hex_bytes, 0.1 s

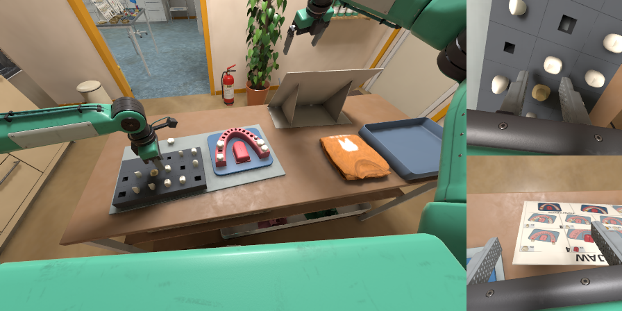R 260 208 707, 2 91 42, 95 -15 28, 110. L -262 455 330, 1 100 1, 39 1 -92, 38. Base. Camera 549, 0 78 62, 100 0 0

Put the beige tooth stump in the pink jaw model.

80080080080080080000077581B80B7F87F486CA72800800800
